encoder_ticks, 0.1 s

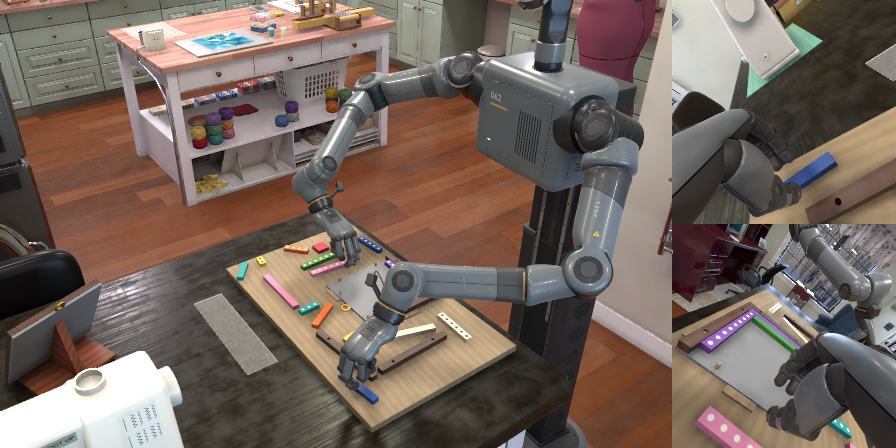R joints 40 65 -57 100 118 -55 -76, 485 -167 72, -2 17 -98, -10 98 18, 24, tips 17 27 123, 25 67 125, 6 67 124, -13 40 67. L joints 30 34 -44 86 11 -65 64, 658 196 59, 4 1 -100, -97 -25 -4, 24, tips 17 -26 124, 25 -67 125, 6 -67 125, -13 -40 67. Torso joints 844. Base. Camera 1130 1016 997, -40 -76 -52, -88 48 -2
2500,2792,1399,3187,3390,1421,1186,24,17,27,123,25,67,125,6,67,124,-13,40,67,2389,2436,1547,3026,2169,1305,2777,24,17,-26,124,25,-67,125,6,-67,125,-13,-40,67,844,0,0,2048

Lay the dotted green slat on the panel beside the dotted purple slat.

2519,2811,1392,3130,3394,1376,1149,23,16,27,123,25,67,125,6,67,124,-13,40,66,2389,2435,1547,3024,2168,1305,2777,24,17,-27,124,25,-67,125,6,-68,125,-13,-40,66,844,0,0,2048
